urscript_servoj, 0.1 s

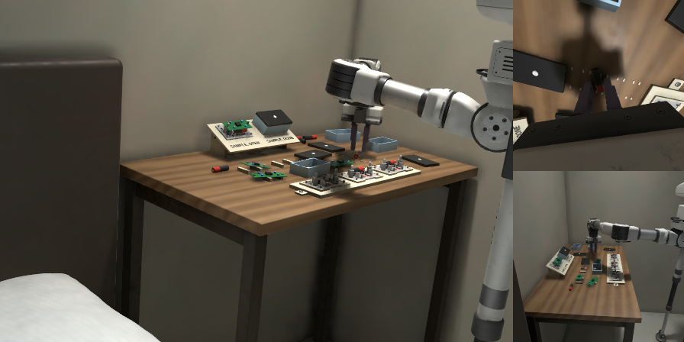R joints -18 96 93 85 82 88 -3, 761 -239 32, -2 0 -100, -89 -45 1, 21. Torso joints 528. Base. Camera -402 1391 480, 67 -70 -27, -70 -71 9
servoj([-0.3160, 1.6833, 1.6234, 1.4865, 1.4389, 1.5361, -0.0580])
rq_move(206)
set_torso([0.528])
set_base([0.000, 0.000, 0.0000])

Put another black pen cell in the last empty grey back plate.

servoj([-0.3169, 1.6590, 1.6243, 1.4906, 1.4648, 1.5320, -0.0532])
set_torso([0.527])
